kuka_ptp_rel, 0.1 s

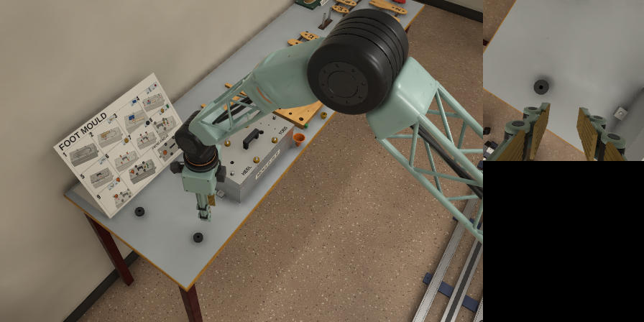R joints -5 54 89 -1 38 -20, 896 70 117, -1 -1 -100, 43 -90 1, 45. Torso joints 204. Base. Camera 428 548 1187, 36 -50 -79, -81 -59 1

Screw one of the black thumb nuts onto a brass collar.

PTP_REL {A1 -0.88, A2 0.91, A3 -0.25, A4 0.24, A5 -0.80, A6 -2.45}
